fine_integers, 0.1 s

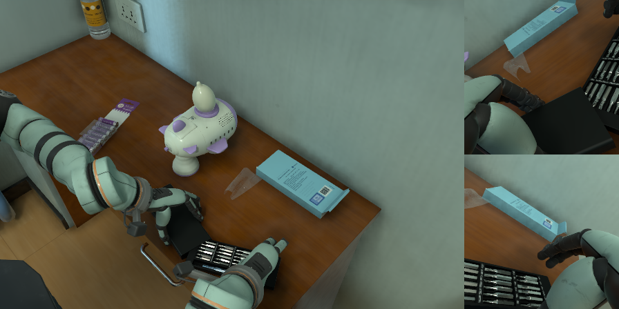R 493 -70 25, 23 29 -93, 96 7 27, 75, tips 12 -5 104, 20 83 105, 5 83 105. L 430 77 15, 4 -26 -97, -99 -15 0, 64, tips 13 -4 105, 17 -80 107, 4 -80 105. Base. Camera 253 -322 678, 41 55 -73, 80 -60 -1
49325,-7024,2477,-20407,-22894,-5906,7524,1199,-502,10420,2038,8259,10540,540,8304,10530,43025,7657,1498,22343,-19300,2966,6351,1273,-374,10479,1708,-8019,10685,364,-7950,10497,0,0,0

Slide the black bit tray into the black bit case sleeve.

49006,-5086,2421,-20402,-22886,-5922,7419,1301,-402,10420,2043,8262,10538,490,8276,10533,43049,7649,1487,22330,-19301,2963,4826,1162,-1767,10460,1694,-7950,10698,425,-6912,10426,2,-13,1
